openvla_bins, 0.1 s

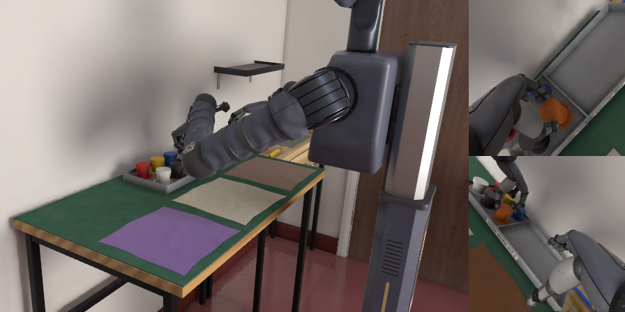R 41 -89 1637, -34 89 31, -94 -35 -4, 96, tips 15 -12 123, 21 106 124, 4 106 125, -13 107 122, -28 104 102. L -151 -3 1518, -1 94 35, 68 26 -69, 37, tips 14 -20 124, 23 -72 125, 6 -72 125, -10 -43 56, -22 -41 51. Base. Camera 541, 5 -95 -31

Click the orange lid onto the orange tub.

128 128 128 128 128 128 255 128 128 128 128 128 128 128 128 128 128 128 128 128 128 128 128 127 128 128 128 128 59 128 128 128 128 128 128 128 128 128 128 128 128 128 128 128 128 128 128
